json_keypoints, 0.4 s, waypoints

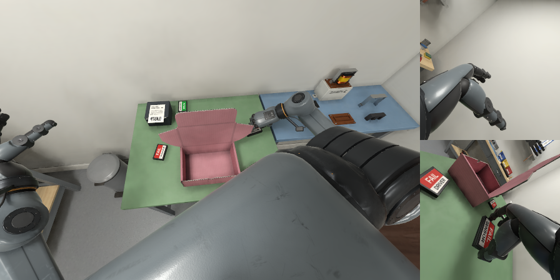R 340 -438 83, 33 1 -94, 31 94 12, 49, tips 16 4 123, 28 94 125, 6 45 64, -14 43 56. L 510 194 422, 71 -70 10, -66 -71 -25, 96, tips 17 13 122, 29 -106 123, 6 -107 125, -18 -107 121. Base. Head -33 60. Camera 106 -37 690, 42 -28 -87, -55 -84 0
{"right": {"points": [300.3, -439.6, 196.0, 329.3, -471.0, 78.6, 350.7, -405.6, 86.9], "thumb": [16.0, 3.7, 123.5], "index": [27.9, 94.1, 125.4], "middle": [5.6, 45.1, 63.7], "ring": [-13.5, 42.5, 56.3]}, "left": {"points": [425.0, 277.5, 410.1, 472.2, 152.9, 407.3, 548.7, 235.2, 435.9], "thumb": [16.8, 12.6, 122.0], "index": [29.1, -106.0, 123.5], "middle": [5.6, -106.9, 124.6], "ring": [-18.0, -107.0, 121.0]}, "base": [0.0, 0.0, 0.000], "head": [-0.582, 1.046]}

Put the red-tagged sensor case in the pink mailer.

{"right": {"points": [220.0, -431.9, 238.9, 253.0, -446.4, 121.3, 265.0, -394.3, 130.7], "thumb": [17.5, 16.7, 123.5], "index": [27.0, 81.4, 126.2], "ring": [-13.4, 42.4, 56.4]}, "left": {"points": [425.2, 277.9, 410.0, 472.5, 153.3, 407.1, 549.0, 235.7, 435.7]}}
